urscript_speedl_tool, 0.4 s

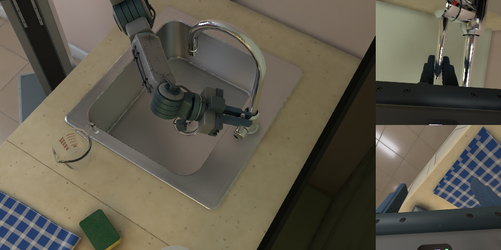R -651 970 370, 0 100 0, 98 0 21, 110. L 146 977 582, 94 34 -4, 5 -2 100, 12. Camera 2055, 0 87 50, 100 0 0

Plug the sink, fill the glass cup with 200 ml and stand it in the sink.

speedl(in_tool([0.000, 0.000, 0.000, 0.00, 0.00, 0.00]), a=5) # right
rq_move(0) # right
speedl(in_tool([0.008, 0.012, -0.021, 0.04, -0.26, -0.14]), a=5) # left
rq_move(255) # left
